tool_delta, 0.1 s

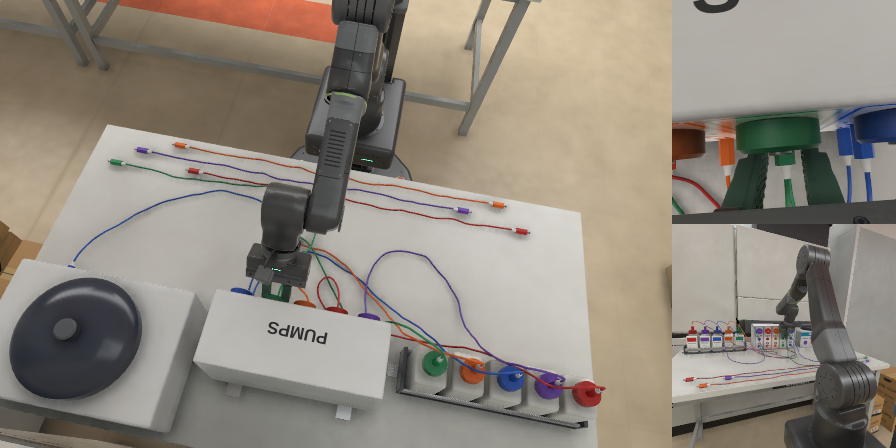R -67 877 282, -9 89 -45, -98 0 19, 24. Base. Camera 972, 5 89 46, 100 -6 0

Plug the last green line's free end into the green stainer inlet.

R500500496 B500500500
